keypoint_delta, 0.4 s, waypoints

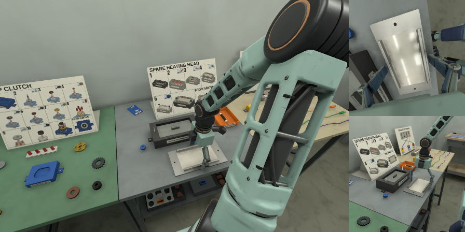R 109 630 426, -1 100 0, 29 0 -96, 128. Base. Camera 650, 0 67 74, 100 0 0

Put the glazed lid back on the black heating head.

R500500500507500475493499525 B501500500
